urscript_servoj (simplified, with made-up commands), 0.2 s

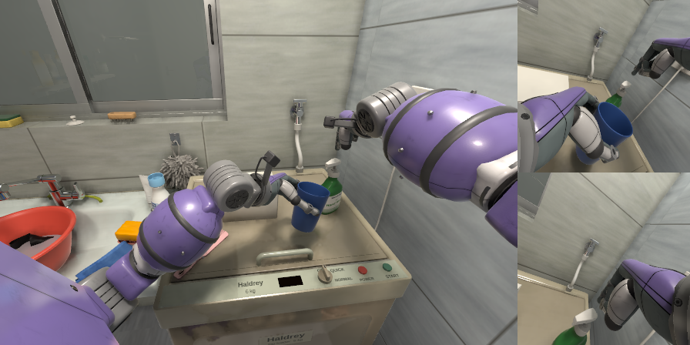R joints 120 -15 -83 34 -118 40 -147, 708 218 1119, 33 24 -91, 81 42 41, 0, tips 21 45 81, 18 48 125, 6 44 74, -10 40 66. L joints 43 40 -3 123 37 -70 88, 560 219 1030, 47 -69 -54, -78 -62 11, 62, tips 16 -6 124, 21 -83 125, 4 -82 125, -13 -80 122. Torso joints 431. Camera 158 56 1339, 69 54 -49, 61 -79 0
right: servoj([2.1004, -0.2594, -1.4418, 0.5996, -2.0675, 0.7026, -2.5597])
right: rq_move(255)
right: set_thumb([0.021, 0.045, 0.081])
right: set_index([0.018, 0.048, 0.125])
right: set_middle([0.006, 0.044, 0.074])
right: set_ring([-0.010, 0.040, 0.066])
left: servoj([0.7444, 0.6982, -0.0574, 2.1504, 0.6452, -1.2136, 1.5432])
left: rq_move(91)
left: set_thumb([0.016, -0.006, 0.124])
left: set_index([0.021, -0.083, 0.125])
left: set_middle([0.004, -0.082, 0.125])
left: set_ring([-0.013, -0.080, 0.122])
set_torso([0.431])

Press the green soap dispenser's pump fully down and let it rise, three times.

right: set_thumb([0.022, 0.045, 0.081])
right: set_index([0.017, 0.048, 0.124])
right: set_middle([0.006, 0.043, 0.075])
left: servoj([0.8684, 0.7328, -0.1000, 1.9727, 0.7960, -1.1963, 1.4035])
left: rq_move(130)
left: set_thumb([0.016, -0.018, 0.124])
left: set_index([0.021, -0.077, 0.125])
left: set_middle([0.004, -0.078, 0.125])
left: set_ring([-0.013, -0.078, 0.122])
